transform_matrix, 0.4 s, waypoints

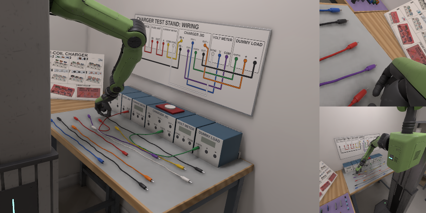R 240 -524 28, 1 -20 -98, 98 20 -3, 6, tips 18 32 107, 18 62 108, 7 44 74, -10 40 66. Base. Camera -907 161 536, 70 -64 -31, -65 -76 11
matrix: -0.201 0.980 0.012 0.240 0.959 0.199 -0.199 -0.524 -0.198 -0.028 -0.980 0.028; gripper: 0.006; thumb: 0.018 0.032 0.107; index: 0.018 0.062 0.108; middle: 0.007 0.044 0.074; ring: -0.010 0.040 0.066
base: 0.000 0.000 0.000

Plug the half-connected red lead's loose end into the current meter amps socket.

matrix: 0.257 0.962 -0.087 0.238 0.960 -0.264 -0.088 -0.520 -0.108 -0.061 -0.992 0.030; thumb: 0.017 0.031 0.107; index: 0.017 0.062 0.108; middle: 0.006 0.044 0.074
